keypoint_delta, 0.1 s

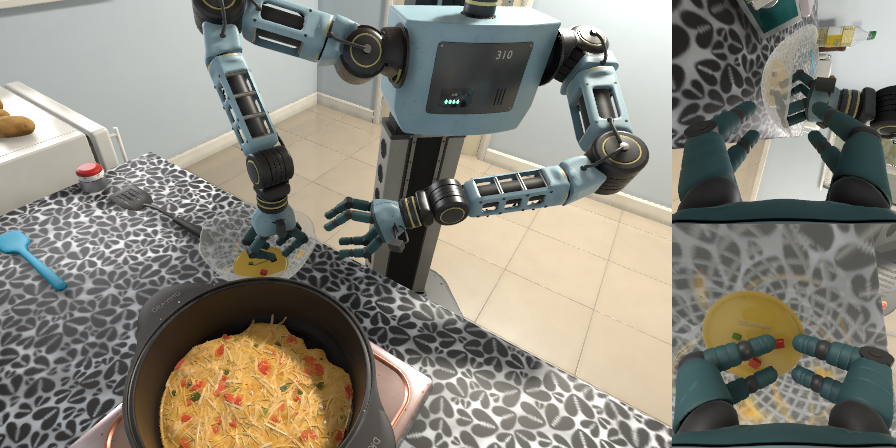R -102 611 637, 0 100 1, 90 0 44, 14, tips 19 -15 109, 19 15 110, -19 15 109, -19 -14 109. L 29 531 619, -91 41 1, -41 -91 1, 57, tips 19 37 131, 19 -37 131, -19 -37 131, -19 37 131. Camera 635, 3 63 77, 100 -4 0

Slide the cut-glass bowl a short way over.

R500500501496499497504499501t500500500i500500499m500500500r500499500 L500500500498496500502504500t500500500i500500500m500500500r500500500
